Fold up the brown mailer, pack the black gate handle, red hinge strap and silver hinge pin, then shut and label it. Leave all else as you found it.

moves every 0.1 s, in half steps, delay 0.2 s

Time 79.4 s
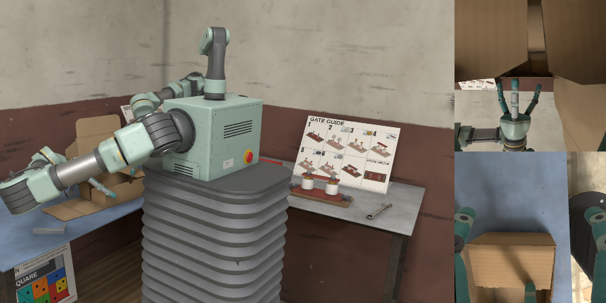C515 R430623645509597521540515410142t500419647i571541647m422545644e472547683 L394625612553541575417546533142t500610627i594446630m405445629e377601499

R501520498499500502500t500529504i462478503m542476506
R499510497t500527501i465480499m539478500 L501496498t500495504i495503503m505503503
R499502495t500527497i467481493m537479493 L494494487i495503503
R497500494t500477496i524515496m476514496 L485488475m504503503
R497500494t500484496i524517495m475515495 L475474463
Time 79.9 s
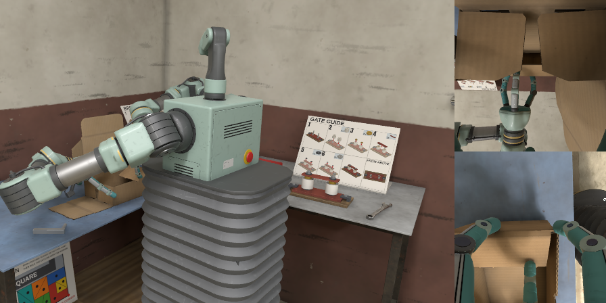C515 R429629645508598520540515410068t500452651i534518651m466519651e470552683 L394625612553541575417546533142t500607629i591448632m409447632e377601499

R497500494500500500500t500495497i518514495m478513495 L474468462498500499500i495503504m505503504
R498500492t500502497i506504496m487508492 L479472469489498498500i489506509m511506509
R497500494t500494499i506503500m486508495 L485486482480494498500
R499500495m486508497 L490496490474492497500i489506508m510506507
R499500495t500498500i501500501m495503500 L492500493472490496500i489507506m512507507
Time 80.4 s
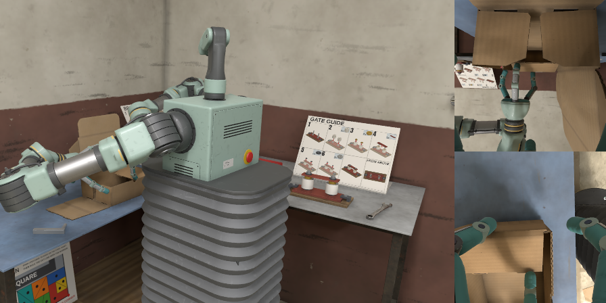C515 R428629643508598520540515410105t500442647i552530646m445532644e469552682 L389621605552542574417547531142t500605631i582453639m417452638e377597493

R499500495m506496503 L492500493472490496500i489506504m511507505
R497500494t500504500i496498500m512493504 L493500492473488498500i491505502m509505503
R497500494t500509500i493496501m515491504 L493500492473488498500i489506501m509505501
Rt500521499i478487499m527484501 L493500492473488498500i489507500m511506500
R500498496t500532496i462478493m540477494 L492500493473488498500i489506500m510506500
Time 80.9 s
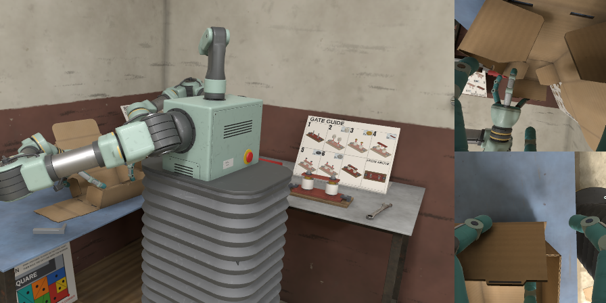C515 R427629642508598520540515410109t500439646i553531647m444532645e467552681 L387621603548555568417554514142t500604631i566462646m433461646e374591494

Rt500493500i505503499m495503500 L492500493473486498500i489506500m510506500
Rt500480501i518511501 L494500494475486499500i489506500m511506500
Rt500479501i527516501m475515501 L496500495475486499500i489506500m511506500
Ri511506499m490506499 L498498496475486499500i495503500m509505500
Ri503501499 L499496497475486499500i496502500m504503500
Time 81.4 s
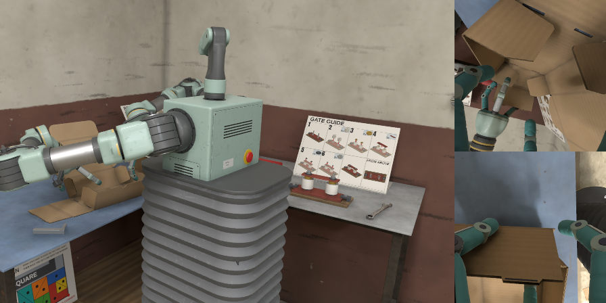C515 R427629641508598520540515410094t500442647i546527647m454526648e466553680 L384622601542567561418556495130t500604631i549472646m449471647e372585496

L501496498474486501500t500493505i497502500m502501500
L502496501476486502500t500484510i484509498m514508498
L505496503476486505500t500491507i499501500m502501500
L509494505476486505500t500489508e489470535
L512492507476486505500t500485507i507496501e489468540
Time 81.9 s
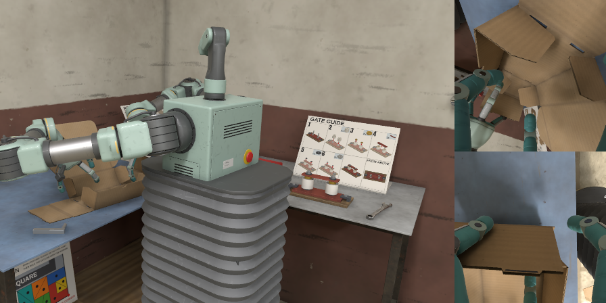C515 R427629641508598520540515410104t500440646i552530646m448530647e466553680 L384623601536578552419554476105t500594638i537478646m461478646e370580500

L516488512476486505500t500477506
L525488517477488508500t500475503
L531484523477490508500t500479501
L539480529478490510500t500483500
L543480534478490510500i499501500m501501500
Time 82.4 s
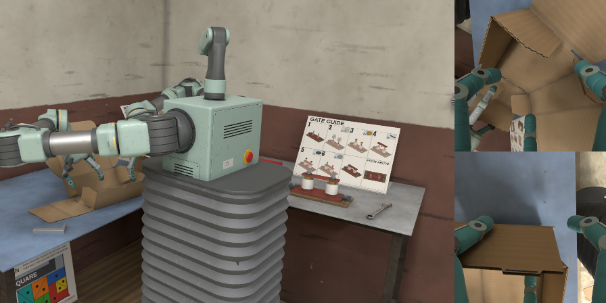C515 R427630641508598520540515410104t500440646i552530646m448530647e466553680 L386622603529587541420545460093t500566647i543475647m457475647e368574507

L544484535480490511500t500486499i481511496m519511496
L541492533478490510500t500499500i501500500m499500500
L536500530478488510500t500498500i504498500m496498500
L530510529479486509500t500502500i510494501m490494501
L524520526481484510500
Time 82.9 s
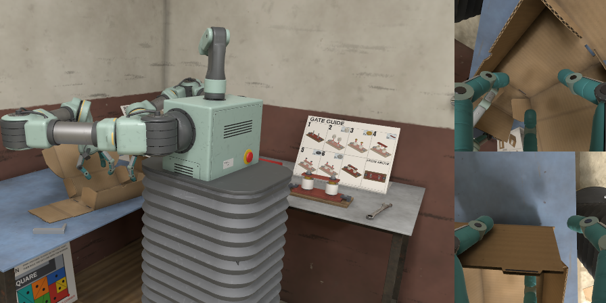C515 R427629641508598520540515410104t500440646i552530646m448530647e466553680 L394619609519594528421532447072t500549647i536479646m464479646e367567523

L519532523481484510500
L514540520481482510500
L509546517482480508500
L507550516483478509500
L505552515482478511500
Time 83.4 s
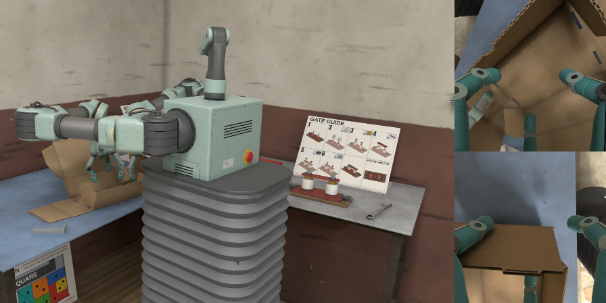C515 R427629642508598520540515410104t500440646i552530646m448530647e466553680 L398626614510598515427518434083t500550646i543475646m457475646e369565538

L507552516482478511500
L505550515483480509500
L505542512488482509500
L504530509492488507500
L502516504495492504500
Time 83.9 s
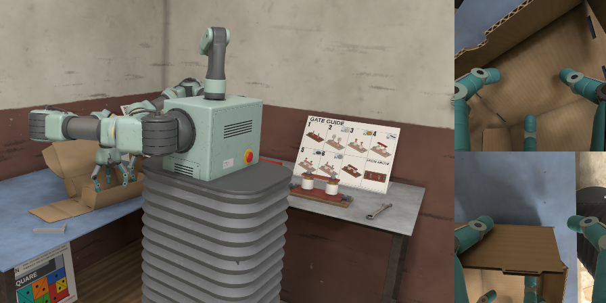C515 R427630642508598520540515410104t500440646i552530646m448530647e466553680 L399637618503600503438504422083t500550646i543475646m457475646e372568550

hold
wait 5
L502496497
hold
hold
hold
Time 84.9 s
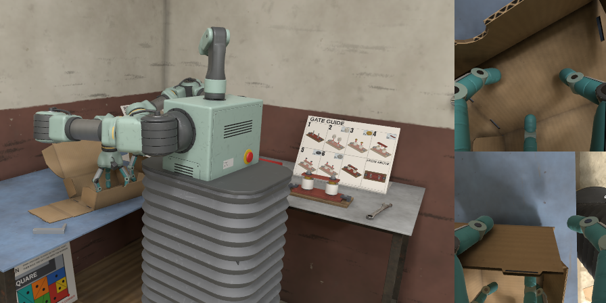C515 R427630642508598520540515410104t500440646i552530646m448530647e466553680 L399640619500600500441500419083t500550646i543475646m457475646e374570554

R503474499 L498468499
R503448499 L497438501
R500418500 L496406500
R498406499 L495400493503504499500t500504500i503498500m496498500
R489408498 L490414478513518489500t500512500i511494500m489494500
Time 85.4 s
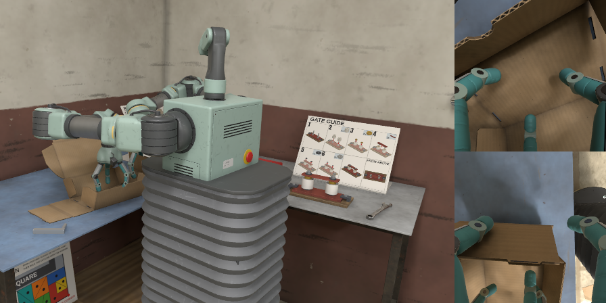C515 R427625642508598520540515410104t500440646i552530646m448530647e467550680 L398634619500600500441500419083t500550646i543475646m457475646e374567553

R479424492497500501500t500506500i496498500m504498500 L482438464526534478500t500520500i517490500m483490500
R455466467485492505500t500507500i495497500 L472458449538546471500t500519500i516491500m484490500
R434514443472486509500i495497500m504498500 L465468441543550469500
R427566435468488511500t500502500i495497500m504497500 L461472436547550471500
R433600445473496510500i496498500m504497500 L457474434549548475500t500501500i502499500
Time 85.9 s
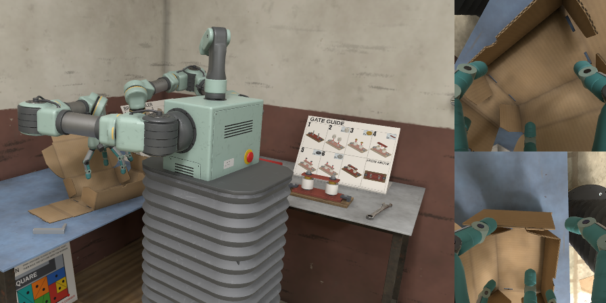C515 R422610639506599516542512410096t500445646i549528646m451528647e468540679 L395619613513598514428519434124t500571647i560465647m439465647e369561540

R434618459484506507500t500501500 L456478433551548479500m499500500
R435620469493514505500t500502500m502499500 L453486429554548483500
R442602476496516502500t500499500i498499500 L453496426558548487500
R454580483498514503500t500506500i491495500m510495499 L453508426561546491500
R474546489t500502500i500500501m501500500 L453524438563544495500
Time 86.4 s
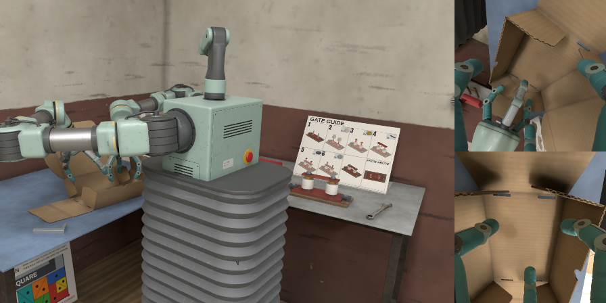C515 R406632628501600501541500409088t500447646i545526646m455526647e459559675 L386615599539584539417550476130t500573647i563463647m437463646e368571509

R490520497i502501500 L455536458565542496500
L457550491567538497500
L457556519566530494500
L463554536557522494500
L472542537544514496500
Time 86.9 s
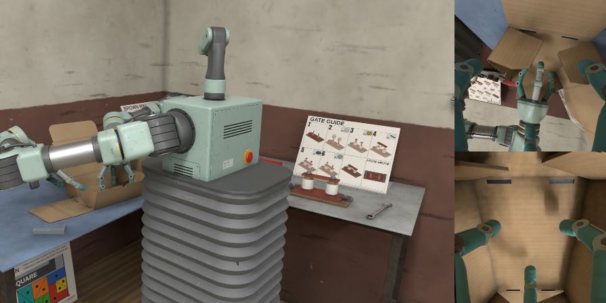C515 R401640627500600500537500407085t500450646i544525647m457525647e455567671 L376621590558558558420553527130t500573647i563463647m436463646e373583492

L485524526529508498500
Rm499500500
L502500504
hold
hold
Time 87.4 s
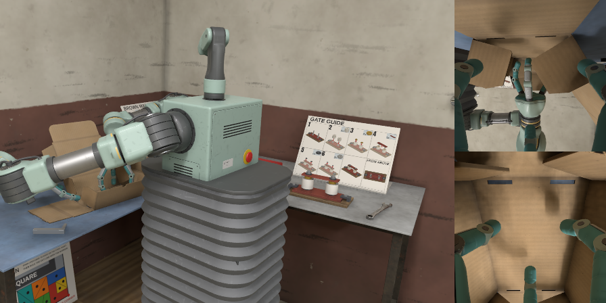C515 R401640627500600500537500407085t500449646i544525646m456525647e455567671 L371628596565540565425546547130t500573647i563463647m436463646e374594501

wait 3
L503496502
hold
hold
Lt500508500i507496500m493496500
Lt500515496i514492495m486492495
Lt500522490i520489490m480489490
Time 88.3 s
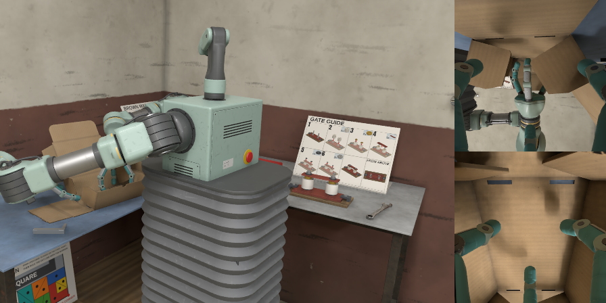C515 R401640627500600500537500407085t500449646i544525646m456525647e455567671 L371628596564540565424545547131t500574647i564463647m436463646e374594501

Lt500524484i523487485m477487485
Lt500520485i520489486m481489486
Lt500512489i512493490
Lt500505495
hold
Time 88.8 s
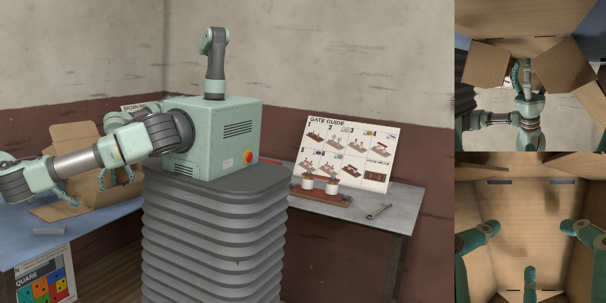C515 R401640627500600500537500407085t500449646i544525646m456525647e455567671 L371628596564540565424545547142t500606630i593447631m408447632e374594501

hold
R504516500 L517510514497502501500
R506536501500498500500 L531522530
R506550501 L549522551497506501500
R503548502 L553510556500508500500
R503534502 L548490537502508501500
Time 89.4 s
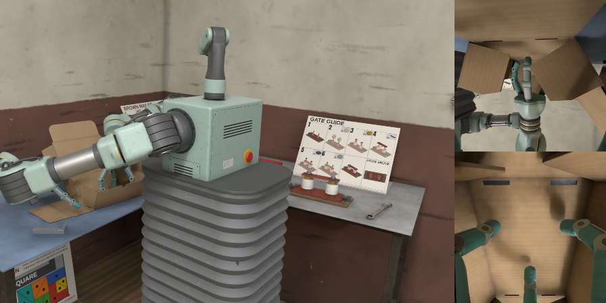C515 R402644627500600500537500407085t500449646i544525646m456525647e455569671 L374630599565541564425546547142t500608627i594446630m406446630e374595502

L538480510502506504500
Ri498500502 L527480490505504507500
Rt500499501 L523488484507502511500
Rm499501502 L522496483509502512500t500501500
Ri497500503 L522498485509500512500
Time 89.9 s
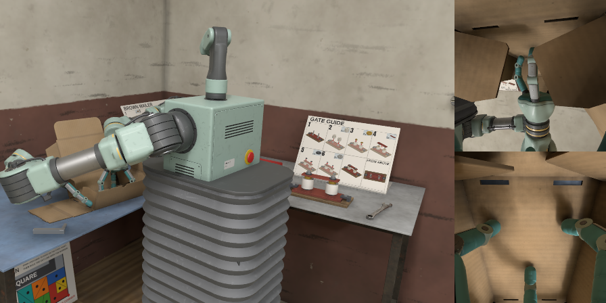C515 R401645627500600500537500407086t500449646i546526645m457525645e454571670 L383629604567542562426543552142t500608627i594446630m406446630e374597506

Rm498500502 L519500490508496509500
L519500499508492507500
L516500509505484503500
R506534501i496500503 L513500517504478500500
Rt500498501m497501502 L510496522501476498500
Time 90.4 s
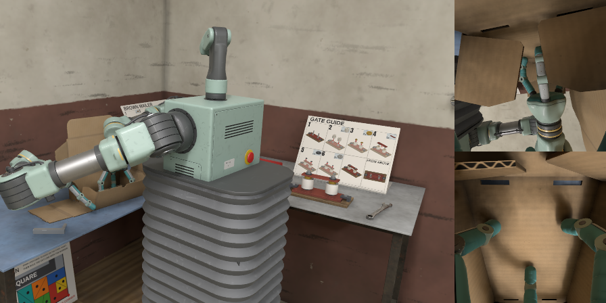C515 R401645627500600499537499407086t500450647i545526646m457525646e454571670 L386629601562543566422534552142t500610627i594446630m406446630e376598498

L507494520499480495500t500498501
L499484518493488489500
L494478515488494484500
Rt500498500i496501502 L491474516488498484500i501498499
Rm496502502 L491478511489500487500
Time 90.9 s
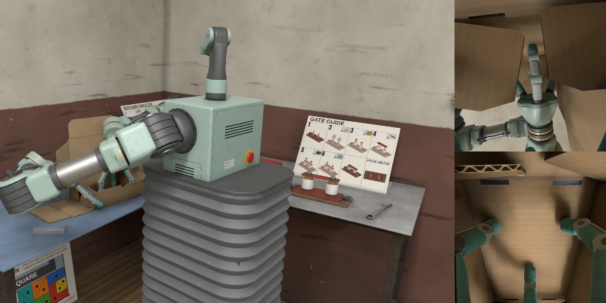C515 R401645627501600499538499407086t500449647i545525647m457525647e454571670 L387628605554541574416537540142t500609627i595446629m406446630e377599495

Ri495501502 L493486508493500492500
hold
Rt500498500i495501501 L501498503i497500502
Rm495502501 Li497501502m504502503
Li498501502m505503504
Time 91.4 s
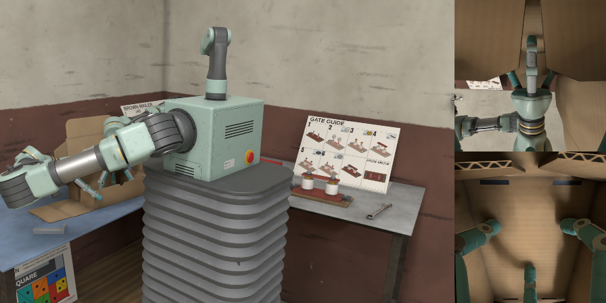C515 R401645627500600499538499407086t500449647i545525647m457525647e454571670 L386625606557541571419546538142t500609627i598444626m406446630e376597498

Rm495503501 L499498502m505503503
Lm504502503
Ri494502501 Lt500499501i498501502m500499500
Lt500495504i492504507m505502504
Rm495503501
L500500500
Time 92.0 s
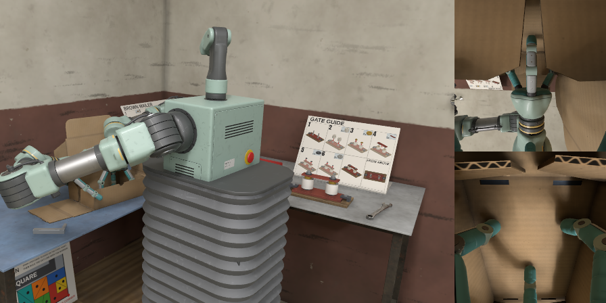C515 R401645627500600499538499407086t500449647i545525646m457525647e455571670 L386625606557541571419546538142t500608627i597445627m412449634e376597498

Rm494504501 Lt500495504i493503505m505504503
Lt500494504m505503502
Ri493501502 Li494503504m504503502
Lt500495503
Rt500497500 Lt500496503i496502503m502501501
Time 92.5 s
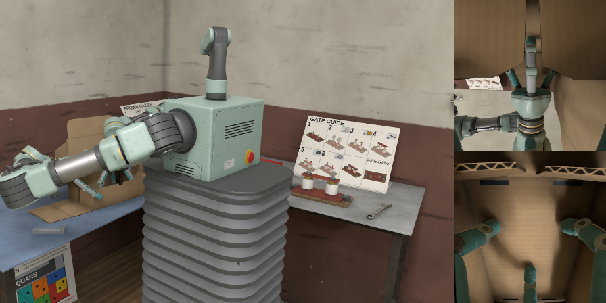C515 R401645627500600499538499407086t500449646i545526646m456525646e455571671 L385625606556541571419546537142t500604631i590448633m419453639e376597498

L503498502t500495504i496503503m503502502
Rm493504501 Lt500494504i495503504m504502502
L503498502t500493505i493504505m505503503
Lt500492505i492504505m506504503
Rm493505501 Lt500490506i491505505m508504504
